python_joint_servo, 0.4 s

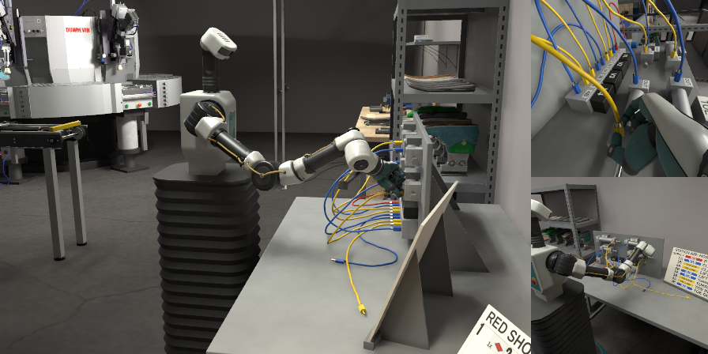R joints 54 21 67 60 -81 -108, 699 -296 202, 76 1 -65, -1 100 0, 3, tips 21 34 106, 18 58 108, 6 45 63, -10 43 56, -22 42 51. Torso joints 373. Base. Camera 635 -2027 651, -21 95 -22, 98 21 -1
arm.servo_j([0.941, 0.366, 1.165, 1.040, -1.414, -1.892])
arm.gripper.move(0.003)
arm.move_thumb(0.021, 0.034, 0.106)
arm.move_index(0.018, 0.058, 0.108)
arm.move_middle(0.006, 0.045, 0.063)
arm.move_ring(-0.010, 0.043, 0.056)
arm.move_little(-0.022, 0.042, 0.051)
torso.move(0.373)
base.move(0.000, 0.000, 0.000)

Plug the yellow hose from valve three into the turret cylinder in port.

arm.servo_j([0.914, 0.374, 1.217, 1.041, -1.420, -1.856])
arm.gripper.move(0.000)
arm.move_thumb(0.021, 0.054, 0.094)
arm.move_index(0.022, 0.038, 0.095)
arm.move_middle(0.006, 0.045, 0.062)
base.move(0.001, 0.000, 0.001)
